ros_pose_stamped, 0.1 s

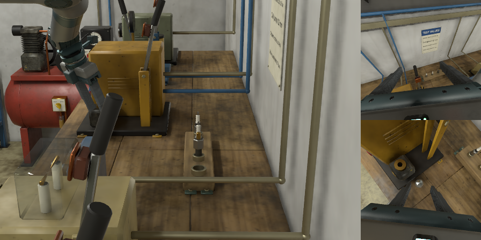R 494 187 111, 26 25 -93, 70 -71 0, 66. L 547 297 568, 83 -25 -50, -24 -97 8, 128. Camera 789 -1267 612, -3 94 -35, 100 3 -1
right_pose: {position: {x: 0.4943, y: 0.1875, z: 0.1108}, orientation: {x: -0.910, y: -0.372, z: -0.172, w: 0.068}}
right_gripper: {position: 0.0663}
left_pose: {position: {x: 0.5473, y: 0.2967, z: 0.5678}, orientation: {x: 0.861, y: -0.087, z: 0.491, w: 0.097}}
left_gripper: {position: 0.1280}

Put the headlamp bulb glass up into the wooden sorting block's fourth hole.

right_pose: {position: {x: 0.4899, y: 0.1900, z: 0.1038}, orientation: {x: -0.907, y: -0.379, z: -0.171, w: 0.071}}
left_pose: {position: {x: 0.5472, y: 0.2965, z: 0.5679}, orientation: {x: 0.861, y: -0.087, z: 0.492, w: 0.096}}
